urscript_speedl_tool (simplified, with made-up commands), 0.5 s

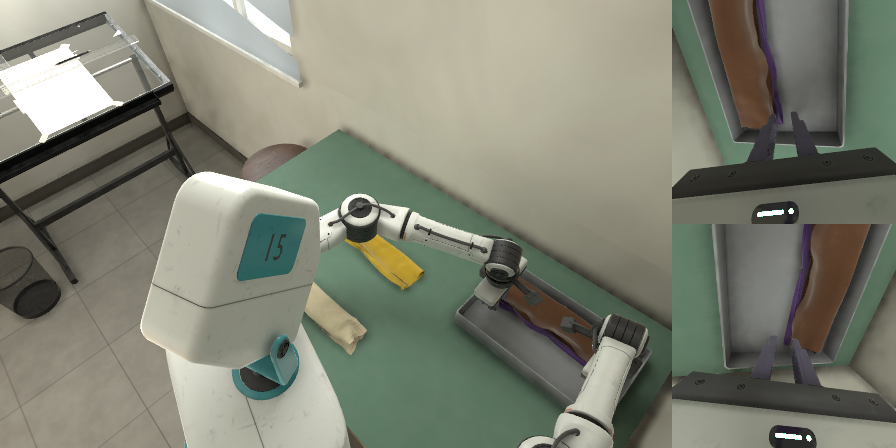R 512 969 360, 28 95 10, 70 -28 65, 27. L 332 969 554, 20 96 19, -70 27 -66, 27. Base. Camera 1025, -6 76 65, 100 7 0

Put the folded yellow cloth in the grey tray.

right: speedl(in_tool([0.026, 0.020, -0.118, 0.02, 0.00, 0.00]), a=5)
right: rq_move(192)
left: speedl(in_tool([-0.013, -0.019, -0.113, -0.03, 0.00, 0.00]), a=5)
left: rq_move(192)
set_base([0.000, 0.000, 0.000])
